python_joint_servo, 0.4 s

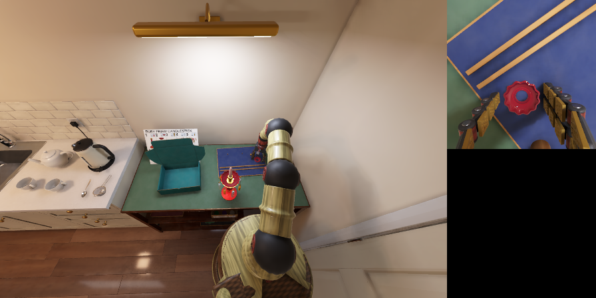R joints 34 62 19 64 0 36 15, 614 -390 35, -1 1 -100, 76 65 0, 73. Torso joints 414. Base. Camera 52 156 1080, 58 -24 -78, -38 -93 0
arm.servo_j([0.592, 1.074, 0.329, 1.117, 0.004, 0.628, 0.266])
arm.gripper.move(0.073)
torso.move(0.414)
base.move(0.000, 0.000, 0.000)

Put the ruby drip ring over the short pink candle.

arm.servo_j([0.592, 1.074, 0.332, 1.118, 0.007, 0.619, 0.263])
arm.gripper.move(0.074)
